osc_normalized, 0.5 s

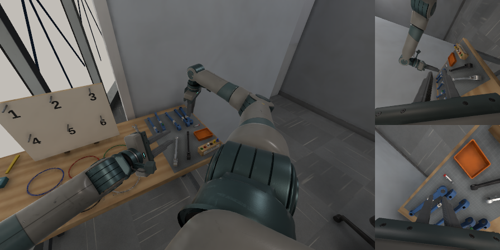R 441 -802 68, 14 -6 -99, -2 100 -6, 27. L 360 -446 203, -5 -96 -29, -41 29 -87, 28. Camera 93 -81 626, 35 -69 -63, -89 -45 0

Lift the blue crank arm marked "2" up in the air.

[0.108, -0.082, 0.006, 0.014, -0.106, -0.572, 0.58, 0.000, 0.000, 0.000, 0.000, 0.000, 0.000, 0.56]
